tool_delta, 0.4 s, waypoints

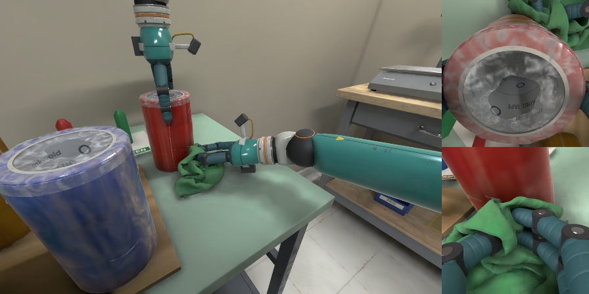R -52 234 366, -92 26 30, 37 25 90, 0, tips 0 -10 144, 12 4 145, -12 5 145. L -121 119 389, 0 100 1, 26 1 -97, 98, tips 0 57 145, 12 -57 146, -12 -57 146. Base. Head -2 30. Camera 266, 0 50 87, 100 0 0

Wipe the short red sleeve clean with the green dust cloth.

R500502493500500500500t500527484i500481489m500478488 L500502502499501565485t500464497i500530499m500531499 B500500500
